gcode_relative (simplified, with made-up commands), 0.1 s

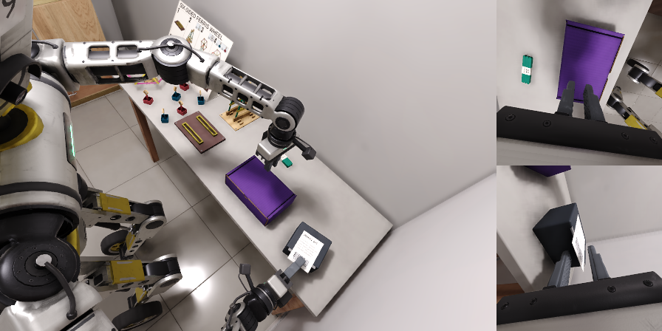R 511 -316 67, 95 29 -12, 12 3 99, 30. L 538 -50 171, 0 0 -100, -96 -29 0, 16. Base. Camera 248 -371 783, 31 46 -83, 91 -40 11

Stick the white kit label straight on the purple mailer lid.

T1 G91 G1 X0.0 Y0.0 Z0.0 A0.0 B0.0 C0.0 S0.0
